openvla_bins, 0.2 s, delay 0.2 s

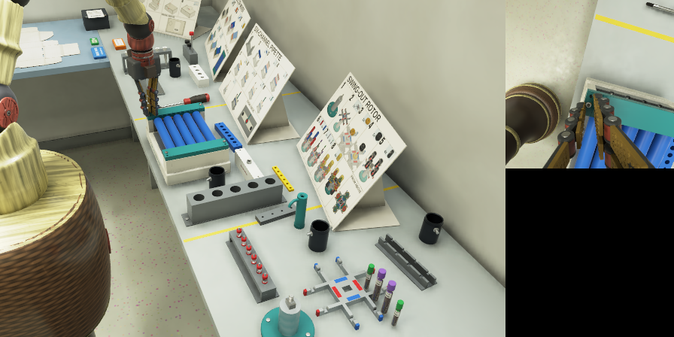R -334 -192 1548, -2 81 59, 77 -37 53, 13. Base. Camera 886, 3 -81 -59

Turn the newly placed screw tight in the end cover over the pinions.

128 127 130 129 55 74 25 128 128 128
